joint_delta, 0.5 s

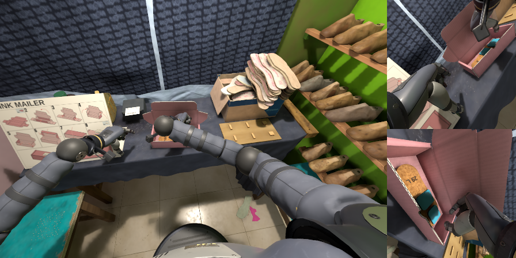R joints 46 5 -61 84 -7 -103 36, 577 -65 830, 2 -56 -83, 100 4 0, 12, tips 15 27 124, 15 65 125, 6 44 73, -10 40 65, -21 39 58. L joints 21 53 -34 113 45 -45 14, 540 212 847, 23 -14 -96, -84 46 -27, 61, tips 15 5 124, 15 -99 126, 6 -44 75, -10 -40 66, -21 -39 59. Torso joints 669. Base. Head -10 50. Camera 126 -12 1377, 63 -11 -77, -17 -98 0

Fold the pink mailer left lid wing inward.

R468552565616562506526503t500499500i500502500m500500502r500500501l500500502 L500500500499501501499499t500500500i500500500m500500500r500500500l500500501 B500500500
